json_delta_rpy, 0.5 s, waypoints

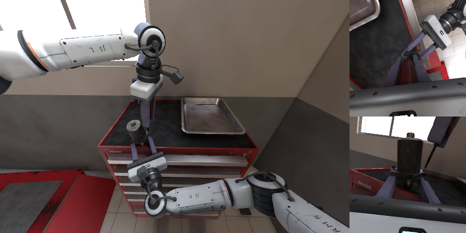R 531 161 31, 90 41 15, 40 -91 9, 55. L 514 110 134, 13 16 -98, -97 23 -9, 32. Camera 158 2 389, 83 2 -56, 2 -100 0

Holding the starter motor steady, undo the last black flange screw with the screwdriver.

{"right": {"position": {"x": 0.6, "y": -0.4, "z": -1.9}, "rotation": {"roll": -0.1, "pitch": 0.2, "yaw": -0.1}, "grip": 0.35}, "left": {"position": {"x": 1.2, "y": 0.1, "z": -4.4}, "grip": 0.01}}
